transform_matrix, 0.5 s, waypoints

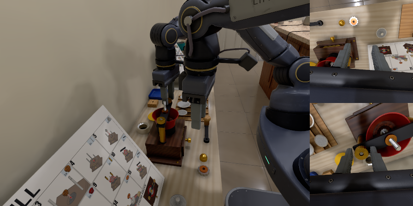R 516 -21 975, 0 0 -100, 31 95 0, 35. L 400 169 1031, 0 0 -100, 20 98 0, 42. Base. Camera 394 531 1285, 26 -83 -50, -96 -25 -9
right matrix: -0.950 0.312 -0.001 0.516 0.312 0.950 0.001 -0.021 0.001 0.001 -1.000 0.975; gripper: 0.035
left matrix: -0.980 0.201 -0.001 0.400 0.201 0.980 -0.002 0.169 0.001 -0.003 -1.000 1.031; gripper: 0.042
base: 0.000 0.000 0.000

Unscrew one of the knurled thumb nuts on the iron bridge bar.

right matrix: -0.120 0.993 -0.002 0.516 0.993 0.120 0.001 -0.022 0.001 -0.002 -1.000 0.976
left matrix: -0.980 0.201 -0.001 0.400 0.201 0.980 -0.002 0.169 0.001 -0.003 -1.000 1.032
